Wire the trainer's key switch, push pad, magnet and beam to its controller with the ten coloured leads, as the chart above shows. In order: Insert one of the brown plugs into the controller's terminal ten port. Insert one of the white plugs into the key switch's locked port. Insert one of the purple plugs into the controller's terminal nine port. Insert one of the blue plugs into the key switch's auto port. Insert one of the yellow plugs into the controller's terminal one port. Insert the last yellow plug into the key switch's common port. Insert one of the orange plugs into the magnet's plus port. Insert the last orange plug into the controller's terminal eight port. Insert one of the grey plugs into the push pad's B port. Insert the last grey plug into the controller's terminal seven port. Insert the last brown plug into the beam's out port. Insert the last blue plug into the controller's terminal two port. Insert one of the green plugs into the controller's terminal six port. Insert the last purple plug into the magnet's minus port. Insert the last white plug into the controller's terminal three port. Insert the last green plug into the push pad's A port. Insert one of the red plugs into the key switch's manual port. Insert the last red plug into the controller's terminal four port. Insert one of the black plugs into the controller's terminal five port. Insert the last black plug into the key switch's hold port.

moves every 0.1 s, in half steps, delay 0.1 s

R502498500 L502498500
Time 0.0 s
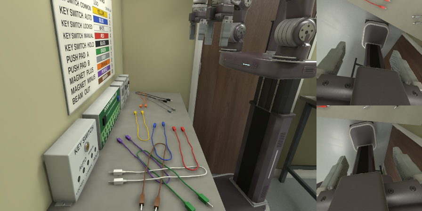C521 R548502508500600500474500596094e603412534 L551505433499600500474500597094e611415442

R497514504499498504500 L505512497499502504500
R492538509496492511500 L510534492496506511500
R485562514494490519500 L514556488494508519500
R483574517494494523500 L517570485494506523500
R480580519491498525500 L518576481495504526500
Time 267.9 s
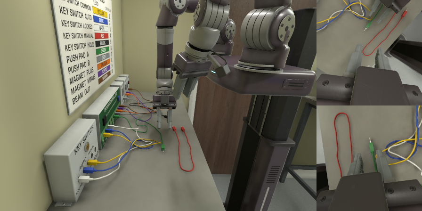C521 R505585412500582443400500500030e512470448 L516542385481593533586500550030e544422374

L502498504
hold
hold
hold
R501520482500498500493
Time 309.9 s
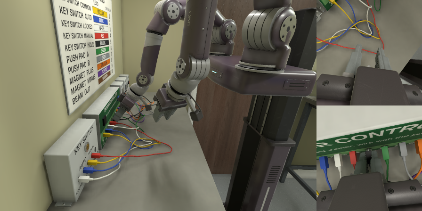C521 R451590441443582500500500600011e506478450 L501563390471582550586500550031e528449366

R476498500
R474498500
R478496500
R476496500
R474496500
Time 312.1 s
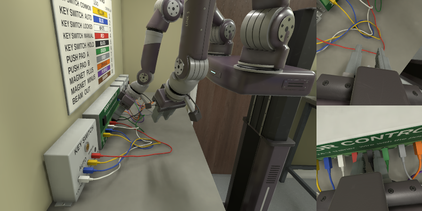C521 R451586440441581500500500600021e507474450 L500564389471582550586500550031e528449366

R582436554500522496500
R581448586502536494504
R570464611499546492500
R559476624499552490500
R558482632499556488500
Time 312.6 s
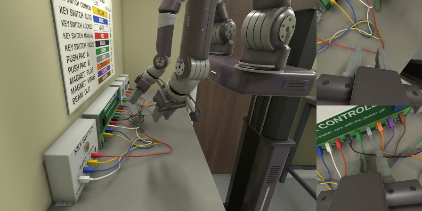C521 R471572456446583512523501597029e515457455 L500564389471582550587500550031e528449366

R558482630497556490500
R555482620497552492500
R550484603497544492500
R533490566500528494500
R514496525502512498500
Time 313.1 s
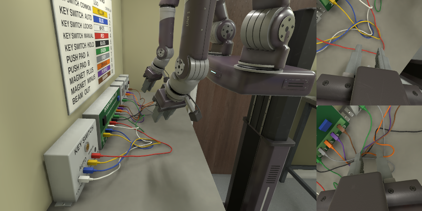C521 R484567487463588529563501578029e516449471 L500564390471582550587500550031e528449366

hold
hold
R514500523502518502500 L499498464500484500500
R528504548502538502500 L495498428500466500500
R537506567504554502500 L490498396500452500500
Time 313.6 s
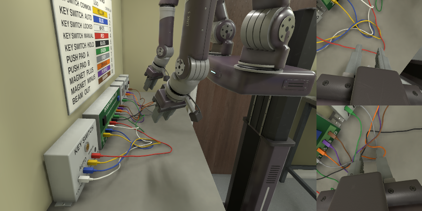C521 R486567492466588534570500571029e515449473 L500564387469582548584500554031e529449364

R544506577504562504500 L489500376498444500500
R546506585506568504500 L488500363498438500500
R548508585506570502500 L488500363498436500500
R550508584506572500500 L490500370498440500500
R550508584506572500500 L494500388498448498500e524506474
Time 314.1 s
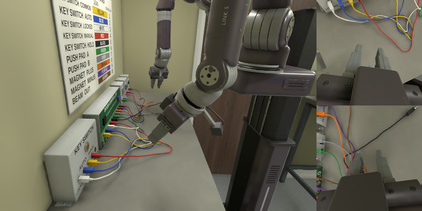C521 R497569511488586549597500523029e511452482 L497564355450582528548500588031e537450350

R552508582508572499500 L499498430498468498500e515504491
R552508580508572499500
R552508580506570498500 L502496496
R550512578506570498500
R548524575506570498500
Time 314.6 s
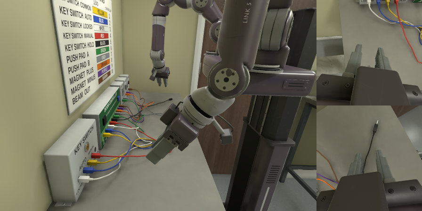C521 R509572532522584550592500460029e508456499 L496564339445582515526500597031e541451346

R545538567506566498500
R536554549504548498500
R522558530502528498500
R511540513502512500500
hold
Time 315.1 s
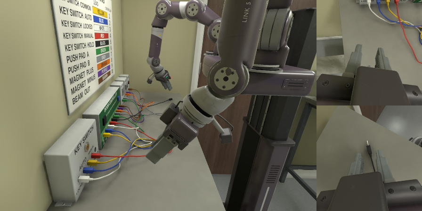C521 R519583547545582536563499422029e507470517 L496564340445582515526500597031e541451346

hold
R502498500500500500500
hold
hold
hold
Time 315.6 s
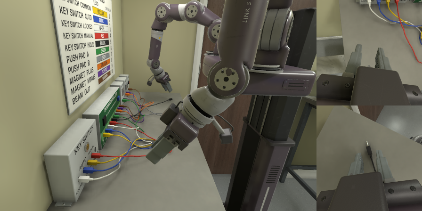C521 R519585548546582535561500421029e507472518 L496564339445582515526500597031e541451346

hold
R511524511500492502500
R520548521500484502500
R522560520498484502500
R513554513500488502500
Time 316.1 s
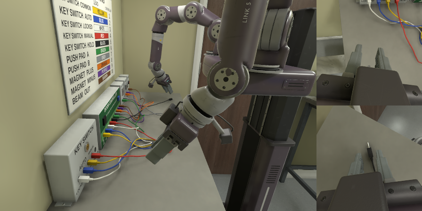C521 R521592551543582538567500425029e508479521 L496564339445582515526500597031e541451346

R506540506
R502524502
R502516500
R502512500500500500487
R502508500
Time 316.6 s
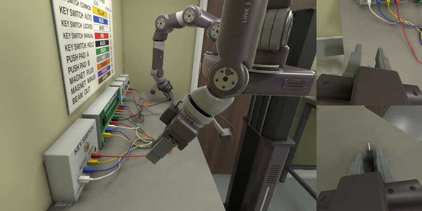C521 R522600552541582540569500428029e507485522 L496564339445582515526500597031e541451346

R502506500
hold
R502504500
R500504500
R502504500
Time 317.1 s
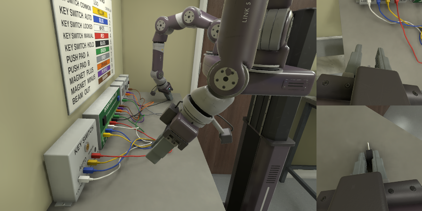C521 R523602552542582540569500428016e507487522 L496564339445582515526500597031e541451346

hold
R502504500498500500484
hold
hold
hold
